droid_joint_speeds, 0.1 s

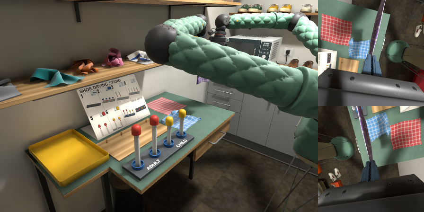R joints 123 51 -109 111 -62 78 -34, 706 -202 392, 0 23 -97, 100 -1 0, 3. L joints 109 31 -91 105 -69 81 -16, 708 -32 392, 0 -22 -98, -100 1 0, 3. Torso joints 657. Base. Camera 122 975 645, 60 -68 -42, -75 -66 0

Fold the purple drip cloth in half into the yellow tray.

[0.00, 0.00, 0.00, 0.00, 0.00, 0.00, 0.00, 0.95, 0.00, 0.00, 0.00, 0.00, 0.00, 0.00, 0.00, 0.95, 0.000, 0.005, 0.227, 0.00]
